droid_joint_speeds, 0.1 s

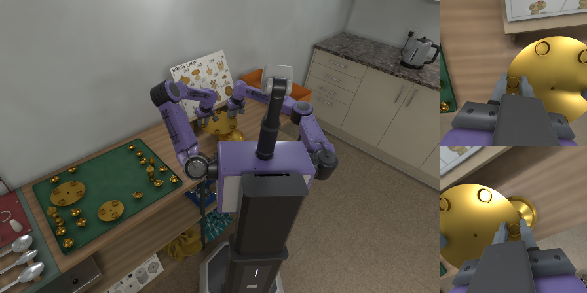R joints 99 4 84 61 -61 -91 60, 621 54 964, 25 12 -96, 42 -91 -1, 29. L joints 146 26 27 106 -44 -62 88, 540 224 963, 24 12 -96, 42 -91 -1, 29. Torso joints 698. Base. Camera -620 221 1832, 74 -6 -67, -5 -100 4

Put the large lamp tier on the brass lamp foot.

[-0.12, 0.28, 0.06, -0.03, -0.08, 0.03, -0.32, 0.80, -0.33, -0.41, 0.21, -0.42, 0.11, 0.01, 0.12, 0.80, 0.003, 0.000, 0.000, 0.00]
